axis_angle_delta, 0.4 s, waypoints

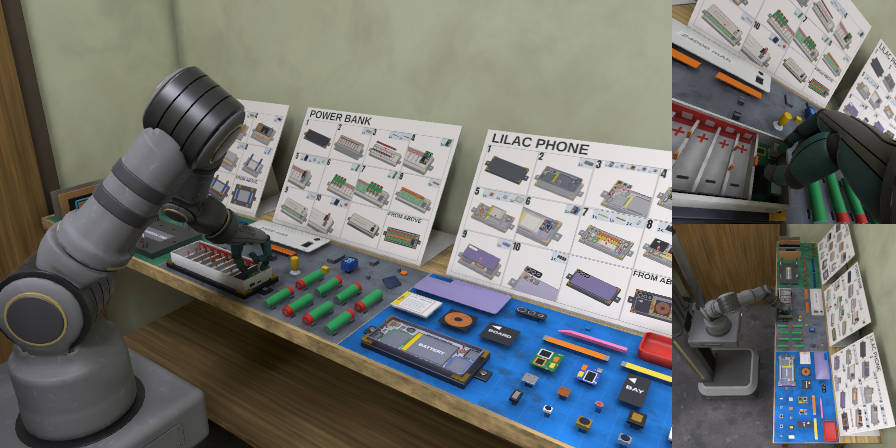R 459 96 38, 15 10 -98, 90 -43 9, 11, tips 12 23 105, 12 56 105, 5 37 62. Base. Camera -184 -594 494, 74 57 -37, 60 -80 -2

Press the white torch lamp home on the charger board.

position: -0.2 -0.4 -0.4; rotation: -0.01 0.00 1.00 10.7; gripper: 1.1; thumb: 0.0 0.0 0.0; index: 0.0 -0.1 0.0; middle: 0.0 0.0 0.0
